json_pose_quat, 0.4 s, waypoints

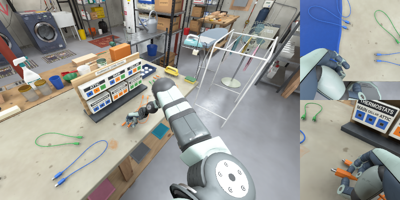R 543 -280 28, -8 53 -84, 99 17 0, 3, tips 15 26 91, 16 47 91, 5 37 55, -8 34 49. L 461 331 345, -21 -78 -59, -58 -39 72, 22, tips 13 -15 91, 14 -63 91, 5 -37 63, -8 -34 56. Base. Head -43 43. Camera 116 -56 685, 53 -50 -68, -68 -73 0
{"right": {"position": [0.543, -0.280, 0.028], "rotation": [0.211, -0.620, -0.733, -0.182], "gripper": 0.003, "thumb": [0.015, 0.026, 0.091], "index": [0.016, 0.047, 0.091], "middle": [0.005, 0.037, 0.055], "ring": [-0.008, 0.034, 0.049]}, "left": {"position": [0.461, 0.331, 0.345], "rotation": [0.453, 0.831, -0.319, 0.050], "gripper": 0.022, "thumb": [0.013, -0.015, 0.091], "index": [0.014, -0.063, 0.091], "middle": [0.005, -0.037, 0.063], "ring": [-0.008, -0.034, 0.056]}, "base": [0.000, 0.000, 0.000], "head": [-0.750, 0.751]}

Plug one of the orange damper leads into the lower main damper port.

{"right": {"position": [0.545, -0.280, 0.065], "gripper": 0.000, "thumb": [0.016, 0.031, 0.088], "index": [0.016, 0.043, 0.089], "middle": [0.005, 0.038, 0.053], "ring": [-0.008, 0.035, 0.048]}, "left": {"index": [0.013, -0.063, 0.091], "middle": [0.006, -0.036, 0.062], "ring": [-0.009, -0.033, 0.056]}}
